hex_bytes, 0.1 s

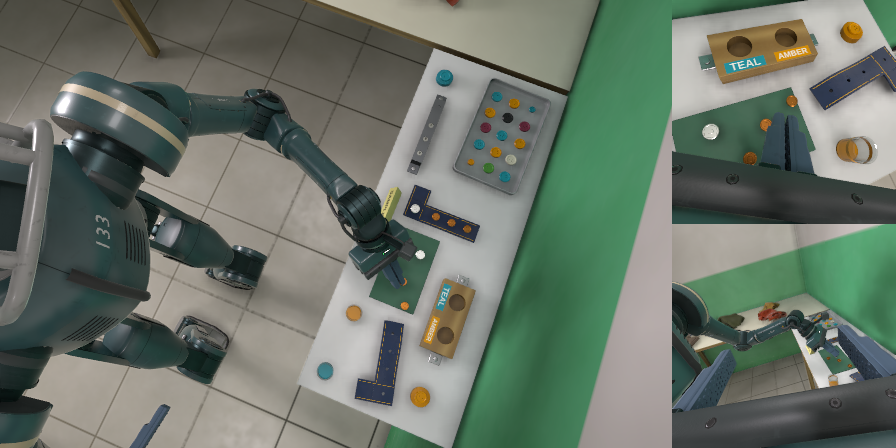R -172 675 -126, 49 8 87, 87 3 -50, 110. L 125 980 113, 39 76 -52, -79 0 -61, 2. Base. Camera 1847, 0 97 23, 100 0 0

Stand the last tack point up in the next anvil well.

80080080080080080000079B70277A8517F1783FFF800800800
